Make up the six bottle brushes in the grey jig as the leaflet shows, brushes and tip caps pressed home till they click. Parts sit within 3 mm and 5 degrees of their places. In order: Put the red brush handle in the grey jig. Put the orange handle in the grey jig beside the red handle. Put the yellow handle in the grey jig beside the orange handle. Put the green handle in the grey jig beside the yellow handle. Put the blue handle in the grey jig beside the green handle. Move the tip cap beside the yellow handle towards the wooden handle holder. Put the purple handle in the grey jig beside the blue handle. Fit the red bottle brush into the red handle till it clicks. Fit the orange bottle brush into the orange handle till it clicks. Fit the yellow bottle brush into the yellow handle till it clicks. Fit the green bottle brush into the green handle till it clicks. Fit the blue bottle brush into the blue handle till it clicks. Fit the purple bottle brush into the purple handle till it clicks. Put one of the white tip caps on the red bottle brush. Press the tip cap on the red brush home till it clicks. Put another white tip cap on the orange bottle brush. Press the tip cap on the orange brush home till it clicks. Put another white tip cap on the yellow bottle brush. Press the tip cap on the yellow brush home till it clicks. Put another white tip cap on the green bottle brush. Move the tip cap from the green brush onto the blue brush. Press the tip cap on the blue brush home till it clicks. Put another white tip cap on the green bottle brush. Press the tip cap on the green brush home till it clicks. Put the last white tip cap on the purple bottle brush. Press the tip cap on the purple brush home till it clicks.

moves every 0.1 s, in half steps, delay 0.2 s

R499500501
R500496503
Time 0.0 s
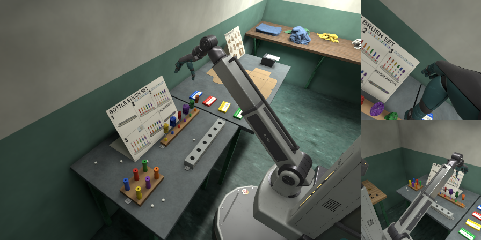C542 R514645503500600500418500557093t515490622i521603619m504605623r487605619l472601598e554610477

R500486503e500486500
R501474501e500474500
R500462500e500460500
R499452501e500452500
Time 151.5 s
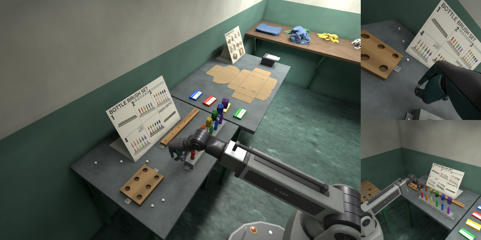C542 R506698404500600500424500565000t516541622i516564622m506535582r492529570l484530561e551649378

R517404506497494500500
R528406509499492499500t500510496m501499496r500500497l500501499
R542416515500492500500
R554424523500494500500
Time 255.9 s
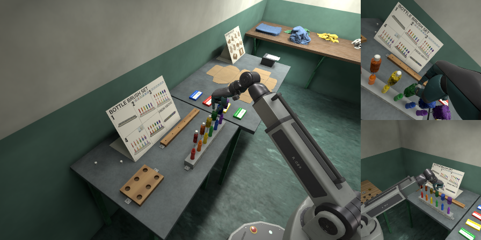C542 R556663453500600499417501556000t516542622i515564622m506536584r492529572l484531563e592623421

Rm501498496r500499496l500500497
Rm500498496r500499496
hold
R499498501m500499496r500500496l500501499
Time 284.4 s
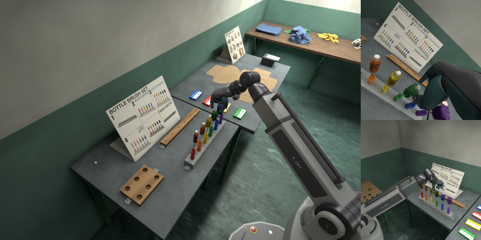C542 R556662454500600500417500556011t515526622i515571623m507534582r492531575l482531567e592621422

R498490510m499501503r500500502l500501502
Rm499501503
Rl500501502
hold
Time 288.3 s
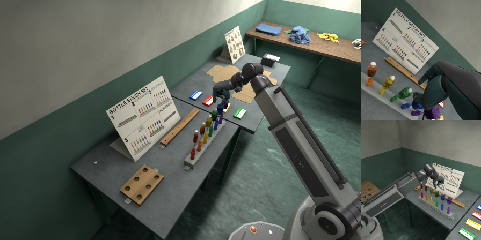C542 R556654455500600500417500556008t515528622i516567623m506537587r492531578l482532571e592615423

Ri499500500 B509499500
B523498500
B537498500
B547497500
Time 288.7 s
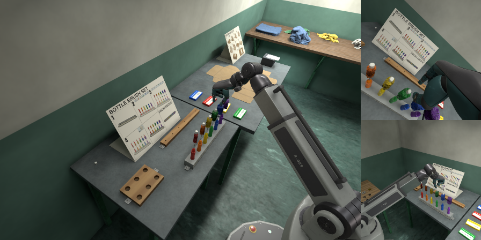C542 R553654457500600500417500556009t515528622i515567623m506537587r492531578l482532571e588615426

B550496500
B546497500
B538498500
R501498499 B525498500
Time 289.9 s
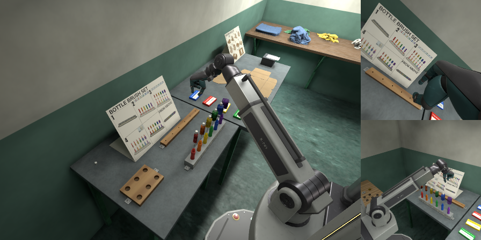C542 R527654472500600500417500556009t515528622i515567623m506537587r492531578l482532571e564615441

R414510446
R413510445
R412510448
R411510446
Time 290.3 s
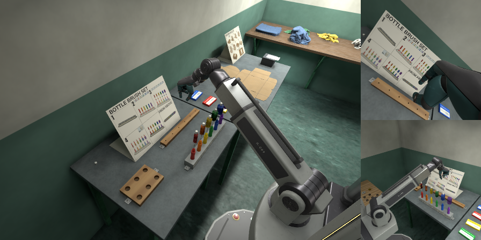C542 R509657461501600500417501556009t515528622i515567623m506537587r492531578l482532571e549617432

R413510445
R411508446
R411508446
R411510446
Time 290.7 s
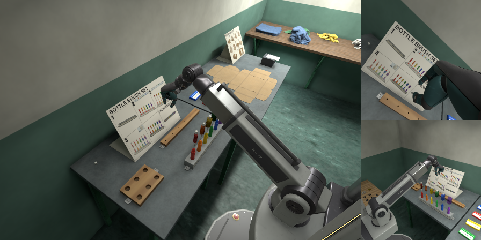C542 R489659449501600500417501556009t515528622i515567623m506537587r492531578l482532571e532618422

R412510448
R412508448
R412508448
R411508449
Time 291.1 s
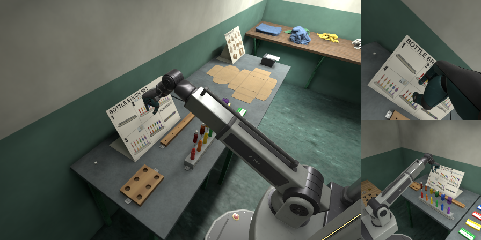C542 R469661436501600500417501556009t515528622i515567623m506537587r492531578l482532571e514620412

R408506449
R411506449
R412506451
R409506453
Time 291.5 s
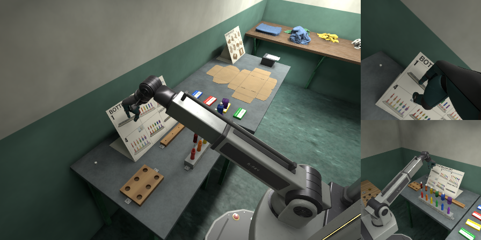C542 R449662425501600500417501556009t515528622i515567623m506537587r492531578l482532571e495620403

R407504456
R406506459
R411522463
R417542471
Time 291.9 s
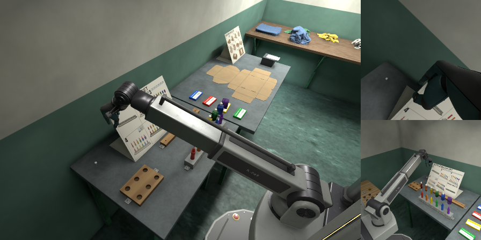C542 R428663414501600500417501556009t515528622i515567623m506537587r492531578l482532571e476621395

R436568478
R451586483
R468596489
R479600492
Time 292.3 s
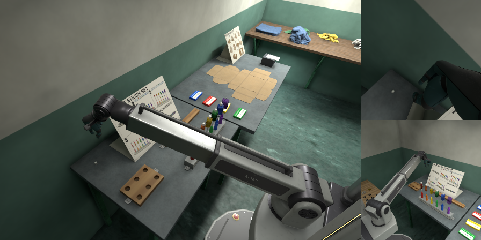C542 R413678408501600500417501556009t515528622i515567623m506537587r492531578l482532571e461633390

R486600497
R490598498
R496588498
R499574501
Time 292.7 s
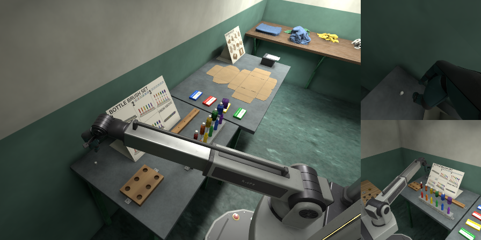C542 R409700407501600500417501556009t515528622i515567623m506537587r492531578l482532571e458652389

R500554503
R501540501
R501520501
hold
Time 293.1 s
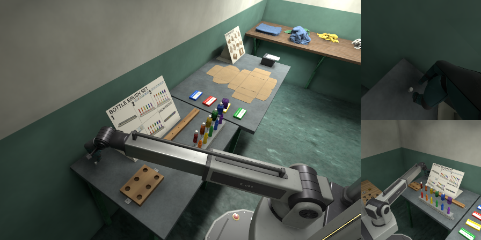C542 R408713407500600500417500556009t515528622i515567623m506537587r492531578l482532571e458664389

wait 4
R503498503
hold
hold
hold
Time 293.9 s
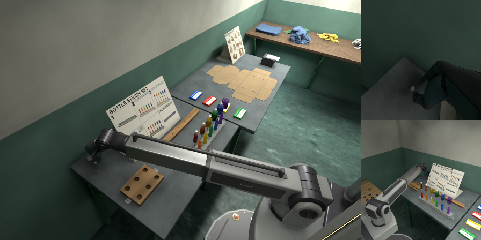C542 R409714407500600500417500556009t515528622i515567623m506537587r492531578l482532571e458664389

R499508496
R497518491
R497520491
R497518494
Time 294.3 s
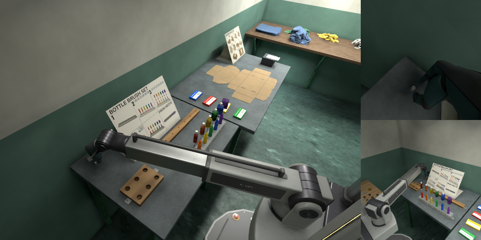C542 R408716406500600500417500556009t515528622i515567623m506537587r492531578l482532571e458666388

R500514497
R500508500
hold
hold
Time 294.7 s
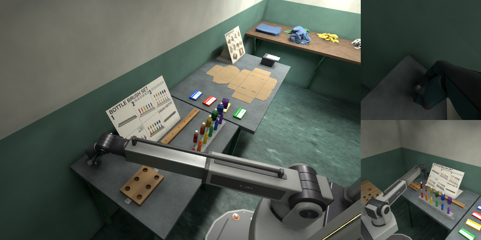C542 R408719405500600500417500556009t515528622i515567623m506537587r492531578l482532571e458669387

R501500501
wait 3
R501500501
hold
hold
Rt500502500i500498500
Rt500505500i501494499
Rt500505500
Rt500505500
Rt500505500i500501500
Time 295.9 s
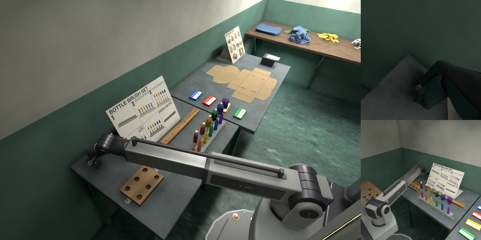C542 R408719405500600500417500556005t515531622i516563622m506537587r492531578l482532571e458669387

Rt500504500i500503501
Rt500504500
Rt500504500
Rt500505500i500498500
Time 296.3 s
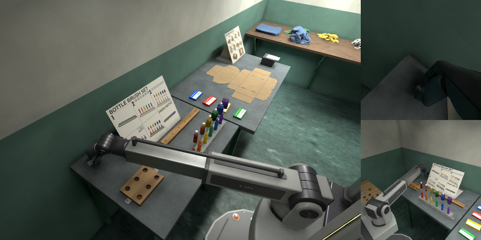C542 R408719405500600500417500556000t515536622i516563622m506537587r492531578l482532571e458669387

Rt500505500i500496499
Ri500495499
Rt500504498m500499499r500500499l501500500
Rt501509496i501493499m500498496r500499496l501499497
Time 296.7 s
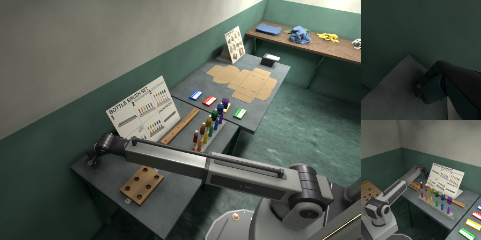C542 R408719405500600500417500556000t515539623i516563622m506537587r492531578l482532571e458669387

Rt501511495i501491498l502499496
R500496503m501498496r500499496
R500476503i501490498m501498496r500499496l502500496
R501452501m501498496r500499496l501499496
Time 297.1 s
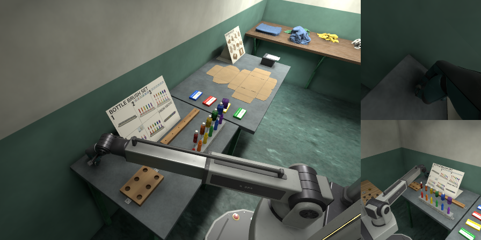C542 R408719405500600500417500556000t516540622i516562622m506536585r492531575l483531567e458669387

R503426503500502500500m500498496r500499496l501499496
R503406503t500510496m500498496r500499496l501499496
R507396504500502500500i501492498m500498496r500499496l501500496
R513394507500504500500m500499496r500499496
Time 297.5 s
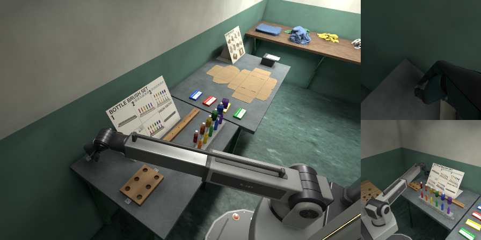C542 R408706405500600500417500556000t516539622i516561622m507535583r492529572l483530563e458655387

R521390511500504500500t500511496m500499496r500499496l500500498
R526394514500504500500m500499496r500499496l500500498
R538400520500504500500m500499496r500500496
R552408526500504500500m500499496l500501499
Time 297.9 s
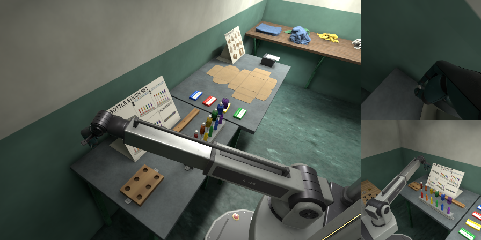C542 R412683406500600500419500558000t515540622i516562622m506534579r492528568l483530559e461635388

R571430535500504500500m501499496
R586454539499504499500m501499496r499501498
R596474544499504499500i502490498m500499496r499501498
R599488547501504499500m500499496
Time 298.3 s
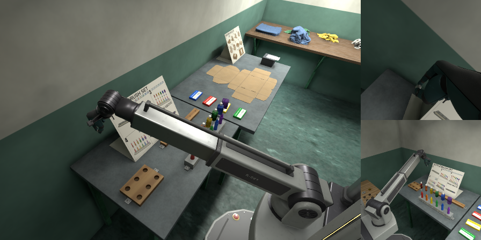C542 R425665412499600500421499561000t515540622i516562622m507533576r492528565l483531557e475621393

R600496548501506499500
R600498548499506499500t501509496i501491498m500500497
R603496549499506499500
R599494547
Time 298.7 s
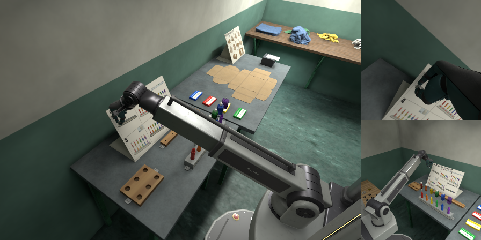C542 R447662422499600500423499564000t515540622i517561622m507532572r492529564l483531557e496621400

R599496547500504497500
R600496548500506497500
R600494548501506499500
R600496548500506500500t503511496
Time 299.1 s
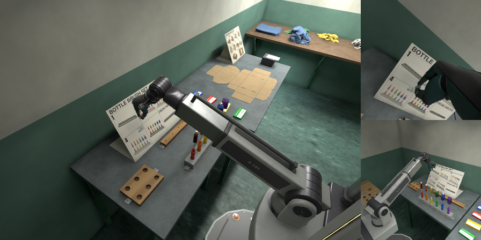C542 R470661432500600500425500567000t514539622i516561622m507533570r492529564l483531557e516620407

R600496548499506499500
R598496548500504497500
R599496550500504497500
R599496547500506500500
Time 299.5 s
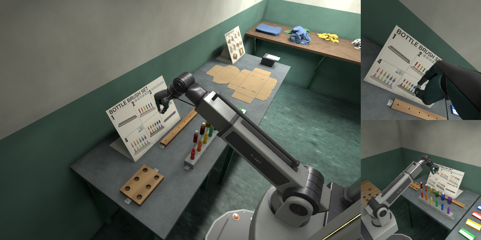C542 R492660442499600500428500570000t515539622i516561622m507533570r492529564l483531557e536620413

R599494547500506500500
R599496550500504497500
R596496550500504497500
R598496548500506497500
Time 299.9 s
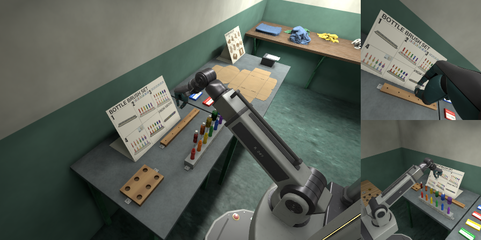C542 R515658453499600500431499572000t516539622i516561622m507533570r492529564l483531557e555620420

R599496550
R596496550500504500500
R597496551500504500500
R597496551500504497500
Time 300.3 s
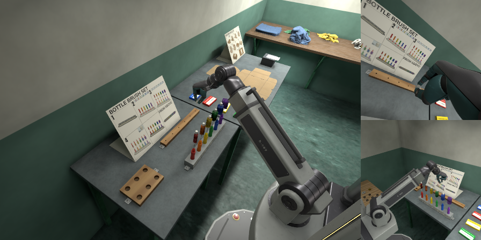C542 R537657463499600500433500574000t516539622i516561622m507533570r492529564l483531557e573619428

R596496550500504497500
R596498550500504497500
R586502545501504499500
R572504539
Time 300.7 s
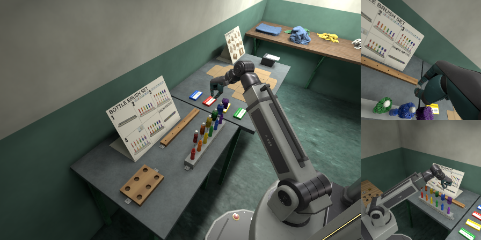C542 R560657474499600500435500576000t516539622i516561622m507533570r492529564l483531557e590618436

R551510528
R531514518499502499500
R511510509
R501502504
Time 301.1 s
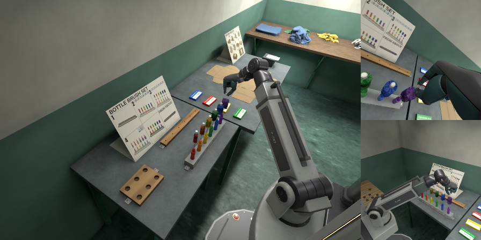C542 R574658481499600500436499577000t516539622i516561622m507533570r492529564l483531557e600620441

R499500501501500499500
hold
R496502498
R492508494
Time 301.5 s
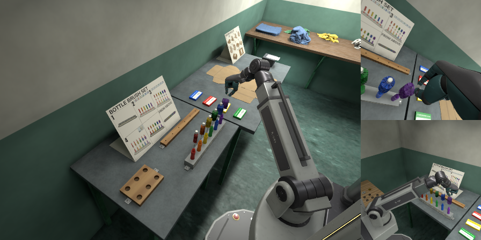C542 R575659482500600500437500577000t516539622i516561622m507533570r492529564l483531557e601620441

R489514491
R492514497
R497510503
R497508506
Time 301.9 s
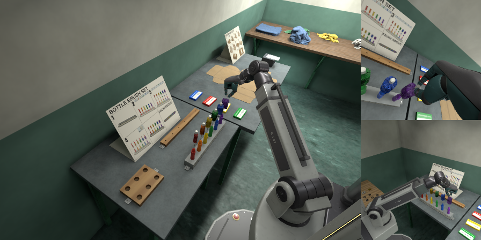C542 R574661481500600500437500577000t516539622i516561622m507533570r492529564l483531557e600622440

R497506506
R498504504
hold
hold
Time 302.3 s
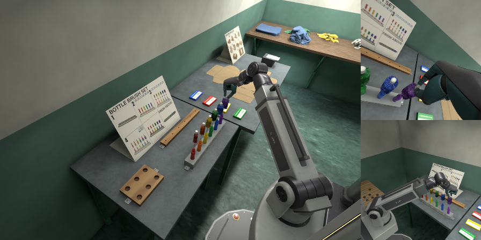C542 R574662481500600500437500577000t516539622i516561622m507533570r492529564l483531557e599623440

hold
hold
R497502500
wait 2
R497500500
hold
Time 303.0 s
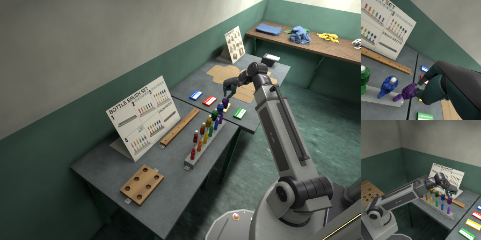C542 R574663481500600500437500577000t516539622i516561622m507533570r492529564l483531557e599623440

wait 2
R499502501
R499504501
R497504500
R497504500
R499506501
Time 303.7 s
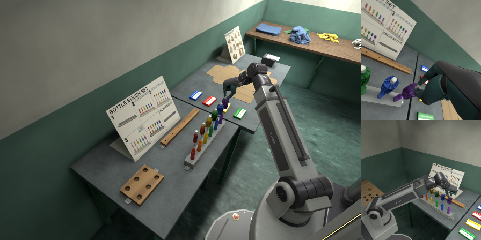C542 R574663481500600500437500577000t516539622i516561622m507533570r492529564l483531557e599624440

hold
R499502501
hold
hold
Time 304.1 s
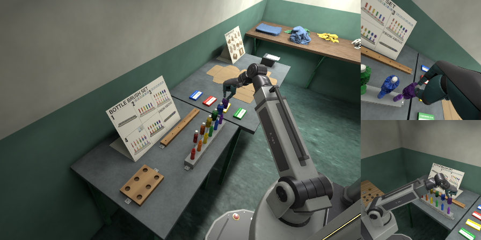C542 R574664481500600500437500577000t516539622i516561622m507533570r492529564l483531557e599625440

Rt500505498i500496499r500500499
Rt500499500i501500500r500500501l500500501
Ri500501500r499500500l499500500
Rt500499500r500500499l500500499
Rt500499500i499501500r500500499l501500500
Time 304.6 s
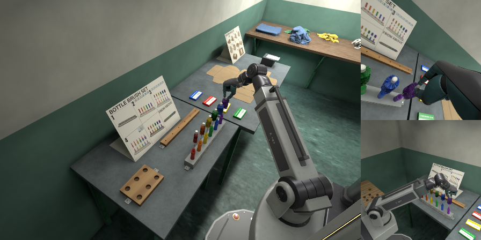C542 R574664481500600500437500577000t515538622i516562622m507533570r492529565l483531557e599625440

Rl501500500
Rt500495500i499505501m500500501r500500501l501500501
Rt500491500i499506501m500502505r500501507l500500502
Ri500504501m500502510r500501506l500500507
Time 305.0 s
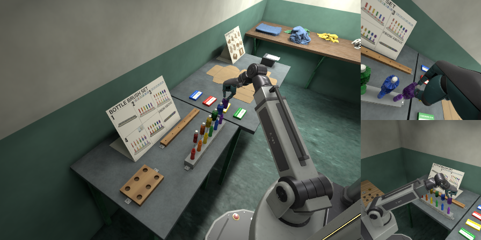C542 R574664481500600500437500577000t515537622i516564622m507533570r492529565l483531556e599625440

Ri500501500m500500510l500500510
Ri500499500m500502509r499502507l500501507
Rr500501503
R499490501m499503504r500501503l500501502
